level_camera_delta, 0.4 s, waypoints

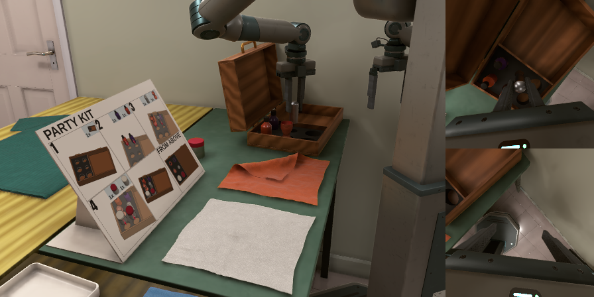R 571 428 1376, 0 100 0, 95 0 31, 128. L 242 439 1383, 0 100 0, 95 0 32, 32. Base. Camera 558, -1 39 92, 100 3 0

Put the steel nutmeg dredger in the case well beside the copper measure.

R500500500500500500500 L499509500500500500488 B500500500
